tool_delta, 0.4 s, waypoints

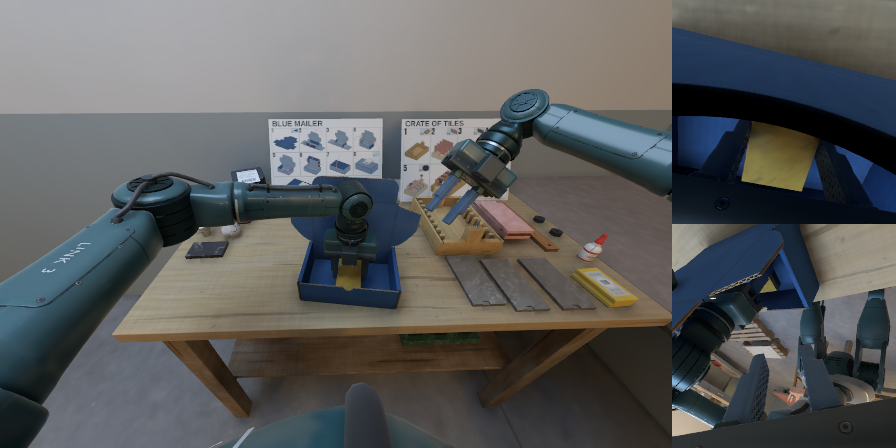R 200 238 353, -59 74 -32, 80 50 -31, 30. L 32 427 363, 0 100 0, 99 0 -11, 57. Base. Head 6 37. Camera 455, 0 60 80, 100 0 0

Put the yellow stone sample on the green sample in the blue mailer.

R500500500 L500500500500500500516 B500500500
